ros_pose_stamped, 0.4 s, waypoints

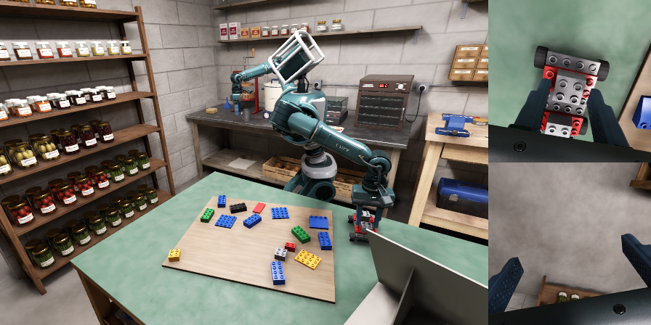R 396 -308 219, 0 0 -100, 0 100 0, 110. L -146 604 71, 0 0 -100, 98 -18 0, 41. Base. Camera 136 1304 597, 13 -90 -41, -99 -13 -5
right_pose: {position: {x: 0.3961, y: -0.3083, z: 0.2187}, orientation: {x: 0.000, y: 1.000, z: 0.000, w: 0.000}}
right_gripper: {position: 0.1100}
left_pose: {position: {x: -0.1464, y: 0.6039, z: 0.0706}, orientation: {x: -0.768, y: -0.641, z: -0.002, w: 0.000}}
left_gripper: {position: 0.0414}
base: {forward: 0.0000, left: 0.0000, turn_left: 0.000}

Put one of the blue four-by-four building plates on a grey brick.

right_pose: {position: {x: 0.3961, y: -0.3085, z: 0.2183}, orientation: {x: 0.000, y: 1.000, z: 0.000, w: 0.000}}
left_pose: {position: {x: -0.0879, y: 0.5816, z: 0.0915}, orientation: {x: -0.768, y: -0.641, z: 0.001, w: -0.003}}
left_gripper: {position: 0.0734}
